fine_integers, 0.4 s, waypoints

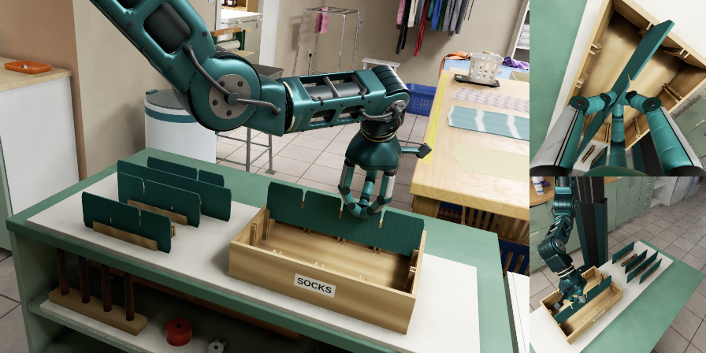R 581 213 141, -1 1 -100, -52 -86 0, 0, tips 0 -10 152, 5 3 151, -5 3 151. Base. Camera 259 -479 524, 18 89 -41, 98 -15 9
58068,21268,14085,-30195,8404,242,0,0,-1013,15200,520,300,15064,-522,301,15109,0,0,0

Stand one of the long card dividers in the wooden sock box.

58103,21327,8905,-30177,8393,214,3662,0,1902,13193,-2658,-1487,12074,2666,-1492,12020,-5,0,-2
